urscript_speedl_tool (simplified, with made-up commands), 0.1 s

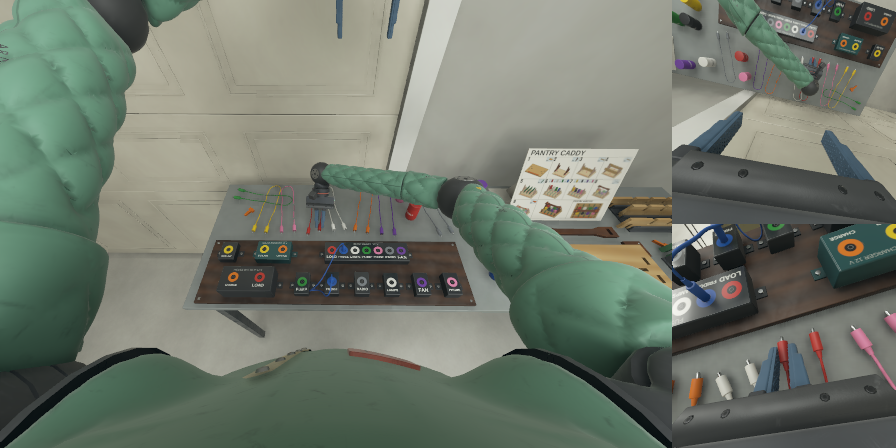R -67 780 548, -5 77 -64, -100 0 9, 13. L 70 183 699, 0 100 0, -100 0 0, 110. Base. Head 0 54. Camera 817, 0 82 58, 100 0 0

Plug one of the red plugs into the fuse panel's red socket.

right: speedl(in_tool([0.096, -0.011, -0.092, -0.22, -0.64, 0.42]), a=5)
right: rq_move(254)
left: speedl(in_tool([0.004, -0.007, -0.002, 0.00, 0.00, 0.00]), a=5)
left: rq_move(0)
set_base([0.000, 0.000, 0.00])
set_head([0.00, 0.00])
